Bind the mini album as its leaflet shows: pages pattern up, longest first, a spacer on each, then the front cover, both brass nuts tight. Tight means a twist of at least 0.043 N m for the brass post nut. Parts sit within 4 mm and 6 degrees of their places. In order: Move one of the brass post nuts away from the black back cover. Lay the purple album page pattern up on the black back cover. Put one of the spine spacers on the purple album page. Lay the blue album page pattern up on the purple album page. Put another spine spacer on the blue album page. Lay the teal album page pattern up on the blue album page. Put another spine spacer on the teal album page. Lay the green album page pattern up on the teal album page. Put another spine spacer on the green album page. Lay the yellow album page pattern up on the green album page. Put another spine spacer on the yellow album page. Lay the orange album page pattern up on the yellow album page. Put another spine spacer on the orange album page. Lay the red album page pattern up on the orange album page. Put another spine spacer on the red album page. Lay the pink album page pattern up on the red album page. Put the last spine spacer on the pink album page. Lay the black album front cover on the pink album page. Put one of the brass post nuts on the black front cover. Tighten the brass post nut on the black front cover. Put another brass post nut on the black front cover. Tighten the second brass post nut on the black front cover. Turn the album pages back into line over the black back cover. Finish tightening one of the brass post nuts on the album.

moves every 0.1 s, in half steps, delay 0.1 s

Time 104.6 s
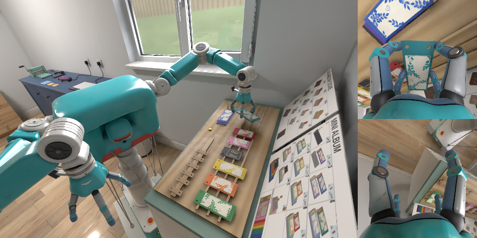C533 R433597314499600500580501560126t500427623i572500623m500572623r428500623e369576300 L567630453500600500542500591083t500549624i547500623m500453623r452500623e519556503

L471498546500558502500
L468498548500558502500
L468498548498560500500
L469498546498558500500
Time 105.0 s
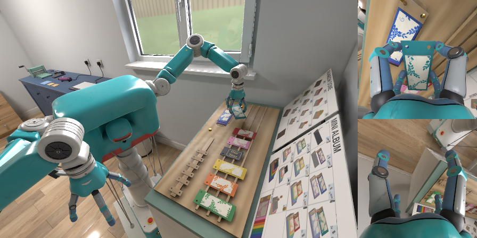C533 R433597314499600500580501560126t500427623i572500623m500572623r428500623e369576300 L561630463500600500576500565082t500549624i547500623m500453623r452500623e511545506

L473498542500552500500
L476498537500546500500
L484498526500534500500
L490498515500520500500
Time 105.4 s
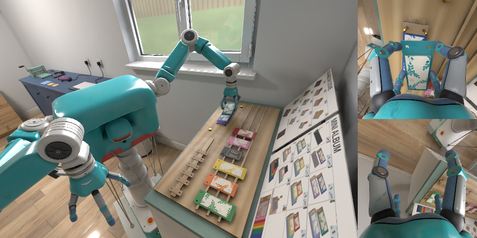C533 R432597314499600500580501560126t500427623i572500623m500572623r428500623e369576300 L555630471500600499595500531082t500549624i547500623m500453623r452500623e504539508

L495498507
L497496504500502500500
hold
hold
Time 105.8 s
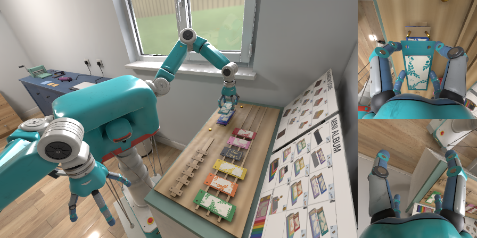C533 R432597314499600500580501560126t500427623i572500623m500572623r428500623e369576300 L554630473500600499598500522082t500549624i547500623m500453623r452500623e503538509

hold
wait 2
L505500509
L508502515502502500500
L510506516
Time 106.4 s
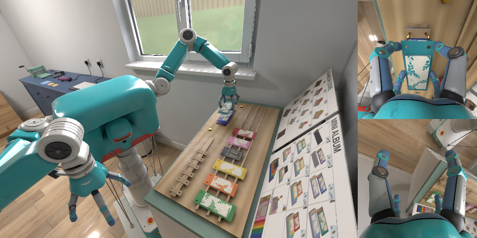C533 R432597314499600500580501560126t500427623i572500623m500572623r428500623e369576300 L554630474500600500598500522082t500549624i547500623m500453623r452500623e503539509

L508510513
L503512507m499506500
L500514502
L498518502
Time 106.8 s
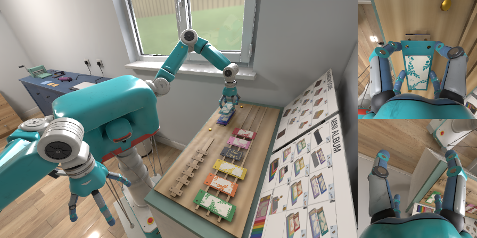C533 R432597314499600500580501560126t500427623i572500623m500572623r428500623e369576300 L556633476500600500598500521083t500549624i547500623m500453623r452500623e504540509

L500522502
L500528502m499507500
L500534502m499507500
L500532502i498501500m499507500
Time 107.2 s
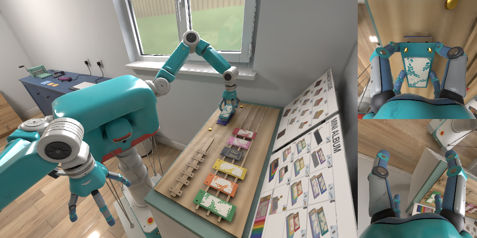C533 R432597314499600500580501560126t500427623i572500623m500572623r428500623e369576300 L556639476500600500598500521081t500548624i543500623m500453623r452500623e506542508

L498522502i499500500m499506500r507500500
L498510500t500495499i496500499m500507499r507500499
Lt500499500i501500501m500500499r501500500
Lm500499500r499500500
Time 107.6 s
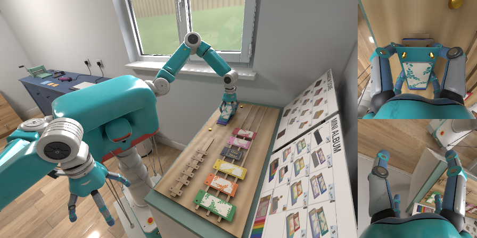C533 R432597314499600500580501560126t500427623i572500623m500572623r428500623e369576300 L556642476500600501598500521073t500545623i542500622m500459623r457500623e508544508

L498508502t500501500r499500500
Li501500501
Lt500502500i504500501m500498500r498500500
Lt500505500i509500501m500493500r494500500
Lt500508500i512500501m500490500r491500500
Li512500501r492500500
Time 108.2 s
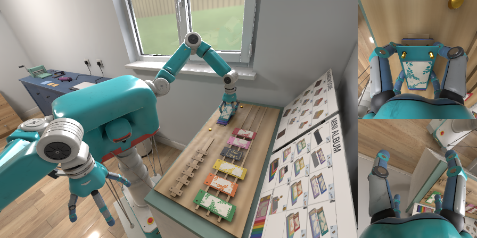C533 R432597314499600500580501560126t500427623i572500623m500572623r428500623e369576300 L556642476500600501598499521083t500549623i543500622m500453623r453500623e508544508

Li514500502
Li516500502
Li517500501
Li518500500
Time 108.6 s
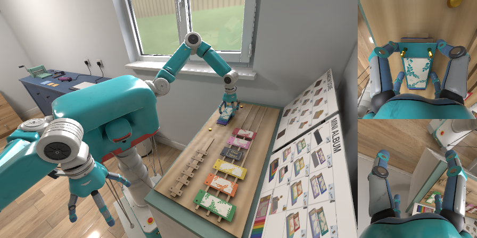C533 R432597314499600500580501560126t500427623i572500623m500572623r428500623e369576300 L556642476500600502598500521094t500554623i550500624m500447623r447500623e508544508

Li502500499
Li496500500
Li494500500
hold
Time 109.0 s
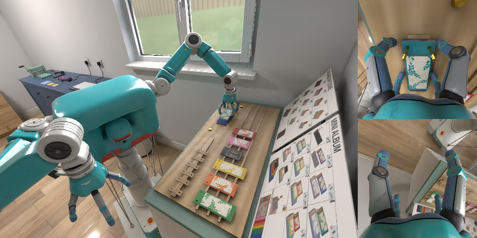C533 R432597314499600500580501560126t500427623i572500623m500572623r428500623e369576300 L555643476500600500598500521094t500554623i557500623m500447623r446500623e509544508

hold
L500486500t500505500i503500500m500495500r495500500
L500472500t500508500i507500500m500492500r492500500
L498452500
L498438500
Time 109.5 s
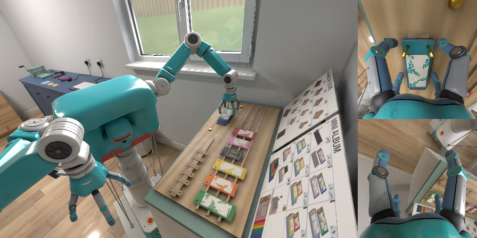C533 R432597314499600500580501560126t500427623i572500623m500572623r428500623e369576300 L556641476500600500598500521102t500558623i558500623m500443623r442500623e507543508

L497444495500498500500m500498500
L492460487500490500500
L482478473500478500500
L472490459500464500500
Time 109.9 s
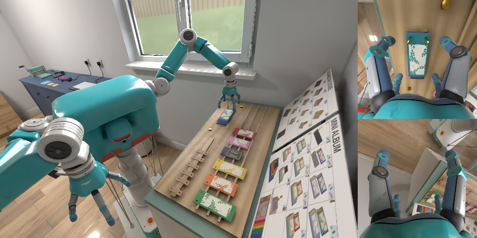C533 R432597314499600500580501560126t500427623i572500623m500572623r428500623e369576300 L555630475500600500597500524110t500562623i561500623m500439623r439500623e503539509

L466496444500452500500
L461498435500446500500
L456500431498444500500
L456500431498442498500
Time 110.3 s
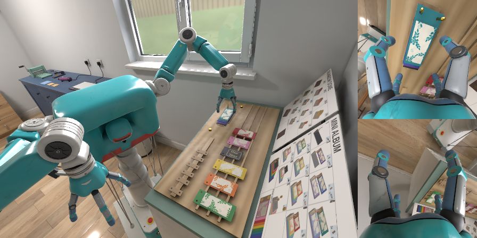C533 R432597314499600500580501560126t500427623i572500623m500572623r428500623e369576300 L548629464500600501584500554110t500562623i561500623m500438623r439500623e504538507

L456502431500442500500
L458504431500442500500
L458506431500440500500
L456506432500440500500
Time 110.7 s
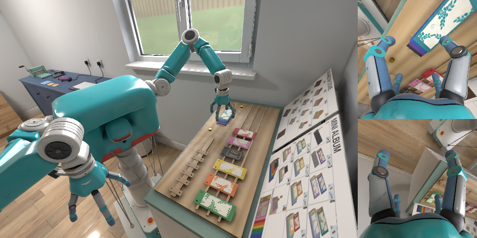C533 R432597314499600500580501560126t500427623i572500623m500572623r428500623e369576300 L539630449500600501554499584110t500562623i561500623m500438623r439500623e508540504

L456508432500442500500
L456510432500442500500
L456510432498442500500
L458508431498440500500
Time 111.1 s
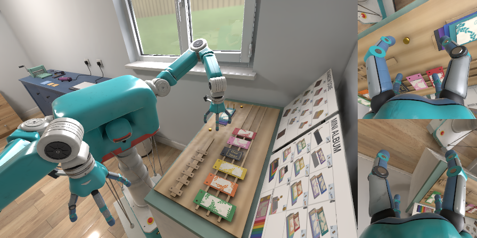C533 R432597314499600500580501560126t500427623i572500623m500572623r428500623e369576300 L529632434500600501514499599110t500562623i561500623m500438623r439500623e520556502

L458506431500440500500
L454508428500442500500
L454508430500442500500
L456508432500442500500
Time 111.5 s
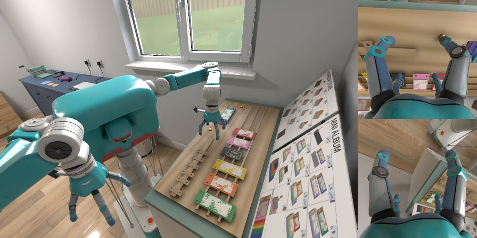C533 R432597314499600500580501560126t500427623i572500623m500572623r428500623e369576300 L520634419500600500471500596110t500562623i561500623m500438623r439500623e532584490

L456508432500440498500
L456508432500442498500e512532409
L459506439500448500500e508512420
L465504448500456500500e502512432
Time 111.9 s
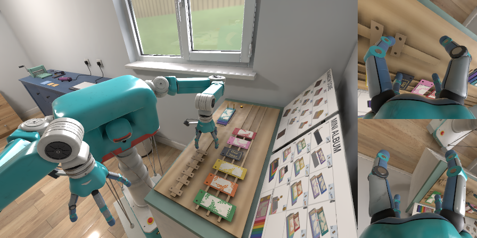C533 R432597314499600500580501560126t500427623i572500623m500572623r428500623e369575300 L511636404500600501434500575110t500562623i561500623m500438623r439500623e536595471

L475504464500468500500e501508454
L487502480498480500500e500498476
L493498493498490500500
hold
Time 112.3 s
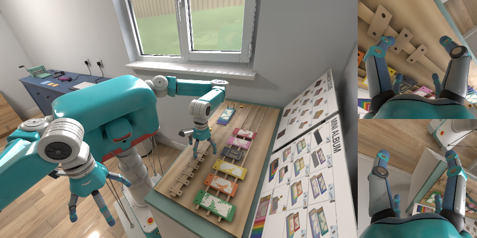C533 R432597314499600500580501560126t500427623i572500623m500572623r428500623e369575300 L505637396500600501417500556110t500562623i561500623m500438623r439500623e536596460

hold
hold
Li502500500m500499500r497500500
Lt500503500i507500499m500497500r489500498
L500498500t500507500i522500494m500493500r476500493
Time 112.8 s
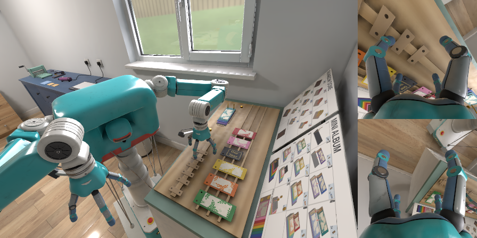C533 R432597314499600500580501560126t500427623i572500623m500572623r428500623e369575300 L505637395500600500417500555111t500562623i562500623m500438623r437500623e536596460

Lt500509500i529500489m500491500r475500491
Lt500507500i523500489m500492500r478500488
Lt500504500i512500492m500496500r487500491
Li506500495r492500494
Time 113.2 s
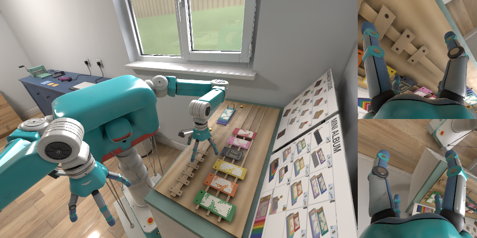C533 R432597314499600500580501560126t500427623i572500623m500572623r428500623e369575300 L505637395500600500417500555126t500572623i592500613m500427623r409500613e536596460

Li504500497
hold
L500500502t500492500i503500497m500509500
L499508504t500488500m500512500
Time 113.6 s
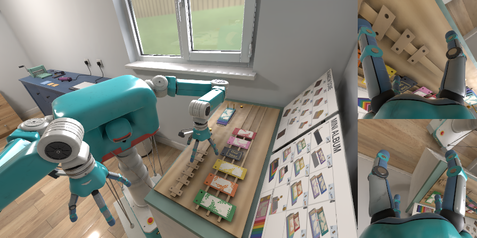C533 R432597314499600500580501560126t500427623i572500623m500572623r428500623e369575300 L505637395500600500417500555126t500572623i595500610m500428623r405500609e536596460

L499516504t500489500m500511500
L499520504500498500500t500491499m500510499
L500518502t500494500m500511500
L498516502t500495500m500511500
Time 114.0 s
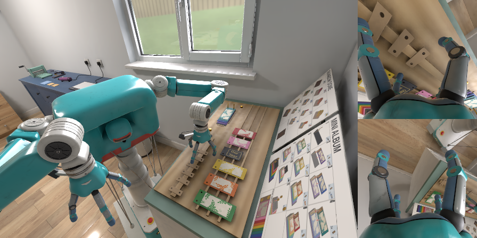C533 R432597314499600500580501560126t500427623i572500623m500572623r428500623e369575300 L505641396500600500416500555102t500558623i596500608m500443623r405500610e536597461

L498510500t500495500m500512500
Lt500493500m500509500
Lt500492500m500504500
Lt500492500m500503500
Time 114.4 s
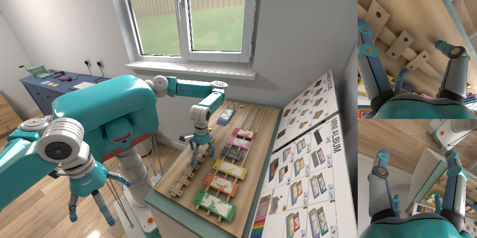C533 R432597314499600500580501560126t500427623i572500623m500572623r428500623e369575300 L505643396500600500416500554082t500551623i596500608m500455623r405500610e536599461

Lt500503500m500503500
Lt500503500m500502500
Lt500495500m500509500
Lt500488500m500511500
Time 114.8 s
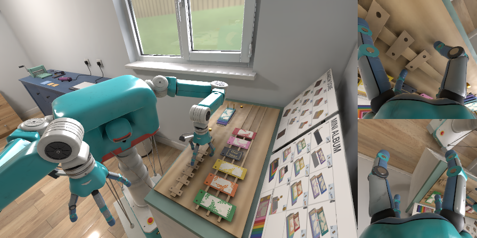C533 R432597314499600500580501560126t500427623i572500623m500572623r428500623e369575300 L505643396500600500416500554079t500550624i596500608m500458623r405500610e536599461

Lt500489500m500505500
Lt500489500m500505500
Lt500498499i498500502m500506499r500500499
Lt500498500i500500501m500502500r499500499
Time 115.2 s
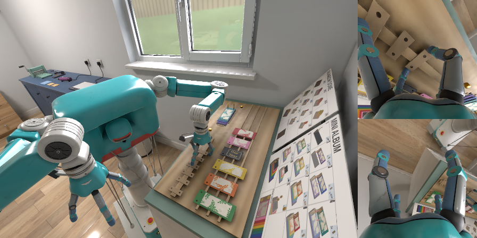C533 R432597314499600500580501560126t500427623i572500623m500572623r428500623e369575300 L505643396500600500416500555056t500536624i596500608m500466624r405500610e536599461

Lt500496499m500503499
Lt500494499i498500502r499500499
Lm500503499r500500499
Lt500497499m500504499r501500500
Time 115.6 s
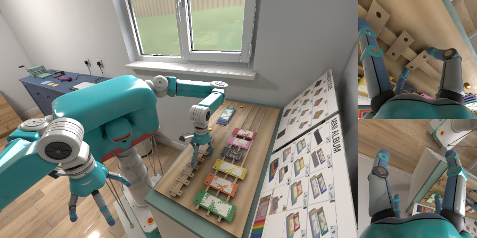C533 R432597314499600500580501560126t500427623i572500623m500572623r428500623e369575300 L505643396500600500416500554055t500534623i594500610m500466623r407500611e536599461

Li499500501
Lt500498500
hold
L500488502
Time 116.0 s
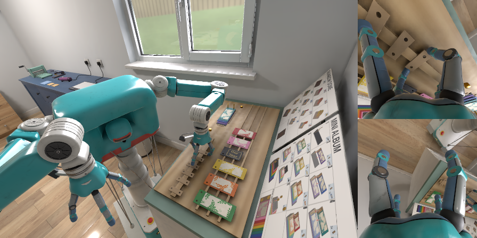C533 R432597314499600500580501560126t500427623i572500623m500572623r428500623e369575300 L505643396500600500416500554055t500535623i594500611m500466623r410500614e536599461

L499478504
L508474515
L517474531
L532478554
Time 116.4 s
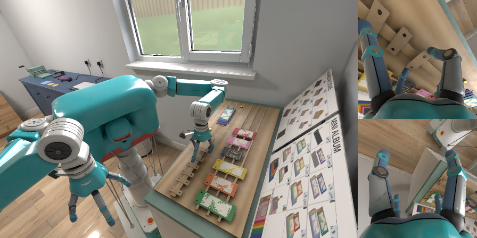C533 R432597314499600500580501560126t500427623i572500623m500572623r428500623e369575300 L507639398500600500416500555055t500535623i593500611m500466623r411500614e536597462

L543480573
L552482585
L555482589
L555484591
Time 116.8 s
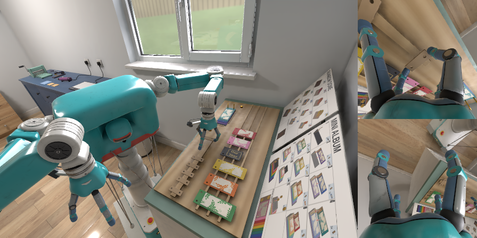C533 R432597314499600500580501560126t500427623i572500623m500572623r428500623e369575300 L516636413500600500416500555055t500535623i593500611m500466623r411500614e535587481

L555482591
L555482589
L555482589
L557482592e421370526
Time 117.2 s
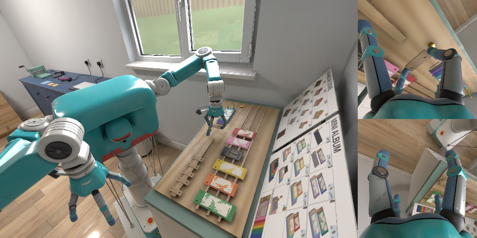C533 R432597314499600500580501560126t500427623i572500623m500572623r428500623e369575300 L528633432500600500416500555055t500535623i593500611m500466623r411500614e524563501

L557480592500500498500e427400515
L557482592
L556486594
L557492592
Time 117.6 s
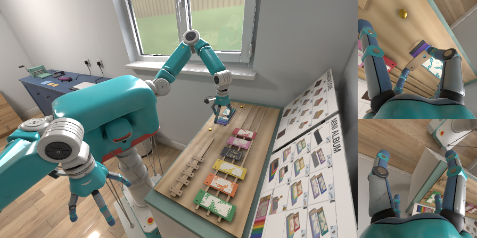C533 R432597314499600500580501560126t500427623i572500623m500572623r428500623e369576300 L541630452500600500416500555055t500535623i593500611m500466623r411500614e508541505

L555496591
L554498593
L553498591
L550500585
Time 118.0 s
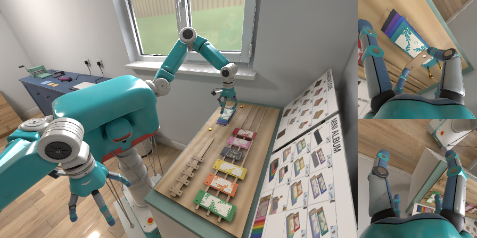C533 R432597314499600500580501560126t500427623i572500623m500572623r428500623e369576300 L553629471500600500416500555055t500535623i593500611m500466623r411500614e503537507

L544500571
L531500551
L519498533
L508498515
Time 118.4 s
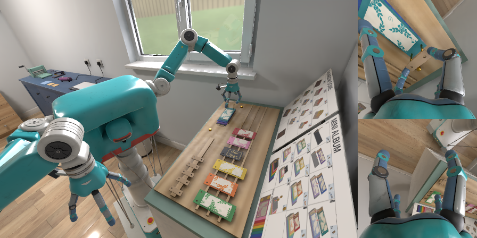C533 R432597314499600500580501560126t500427623i572500623m500572623r428500623e369576300 L561630485500600500416500555055t500535623i593500611m500466623r411500614e503539508

hold
L500498500
hold
hold
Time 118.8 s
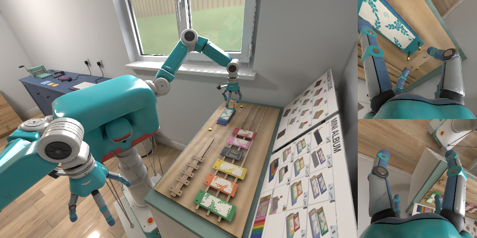C533 R432597314499600500580501560126t500427623i572500623m500572623r428500623e369576300 L562630486500600501416500555055t500535623i593500611m500466623r411500614e504539508

hold
hold
L493500493
L490502486498502500500
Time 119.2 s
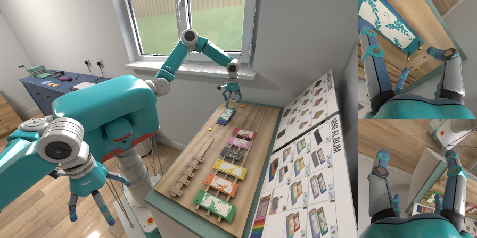C533 R432597314499600500580501560126t500427623i572500623m500572623r428500623e369576300 L562630486500600501416500555055t500535623i593500611m500466623r411500614e504539508

L492508489
L495514495
L496518497
L498518500
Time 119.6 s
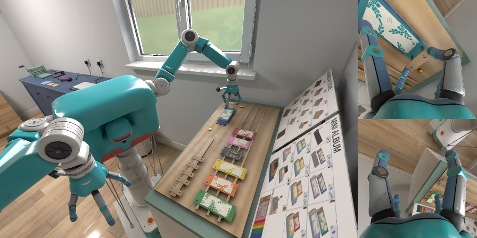C533 R432597314499600500580501560126t500427623i572500623m500572623r428500623e369576300 L560633483500600500417500555055t500535623i593500611m500466623r411500614e504540508

L500526502
L500536502
L500534502
L500526502
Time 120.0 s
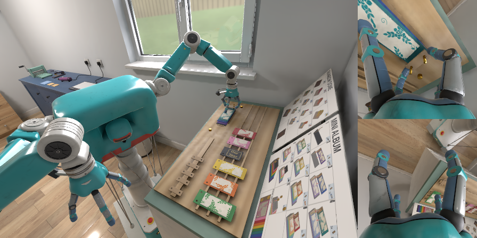C533 R432597314499600500580501560126t500427623i572500623m500572623r428500623e369576300 L560639483500600500417500555055t500535623i593500611m500466623r411500614e507542508

L498514502
hold
hold
hold
L500498500t500499500m500502500r498500499
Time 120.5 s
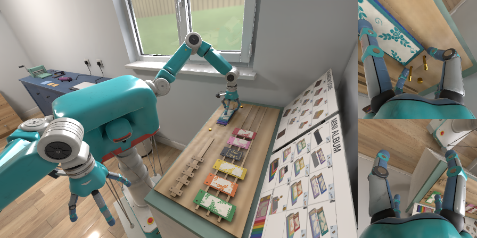C533 R432597314499600500580501560126t500427623i572500623m500572623r428500623e369576300 L560642483500600500417501555055t500534623i593500611m500466623r411500614e508544508

Lt500501500m500501500r499500500
Lt500502500m500498500
Lt500503500m500497500
Lt500504500m500496500
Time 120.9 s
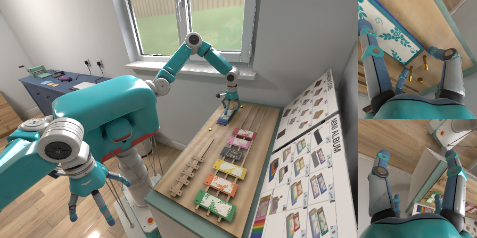C533 R432597314499600500580501560126t500427623i572500623m500572623r428500623e369576300 L560642483500600500417500555058t500536624i593500611m500465623r411500615e508544508

Li501500499m500496500r497500498
Li502500498r495500496
hold
Li503500497r495500496
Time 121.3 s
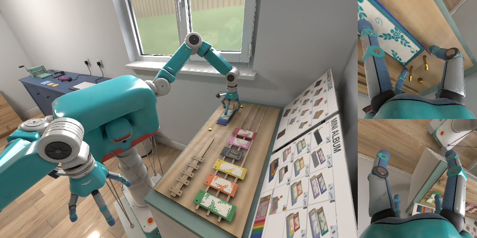C533 R432597314499600500580501560126t500427623i572500623m500572623r428500623e369576300 L560642483500600500417500555065t500540624i593500611m500461623r408500613e509544508

hold
Lr497500497
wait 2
L500486502t500508500m500492500r497500497
L500470502t500516500m500483500r497500497
